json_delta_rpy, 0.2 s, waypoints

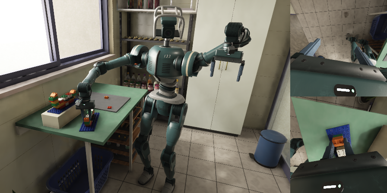R 569 -254 83, 0 1 -100, 63 -78 -1, 30. L 331 480 450, 0 0 -100, 0 -100 0, 110. Base. Camera 1264 641 679, -78 -51 -37, -56 83 4

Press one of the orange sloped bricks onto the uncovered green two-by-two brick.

{"right": {"position": {"x": 0.1, "y": -1.0, "z": -0.5}, "rotation": {"roll": -0.4, "pitch": 0.2, "yaw": 0.0}, "grip": 0.37}, "left": {"position": {"x": 1.1, "y": -0.6, "z": 0.2}, "rotation": {"roll": 0.0, "pitch": 0.1, "yaw": 0.0}}, "base": {"forward": 0.0, "left": -0.1, "turn_left": 0.0}}
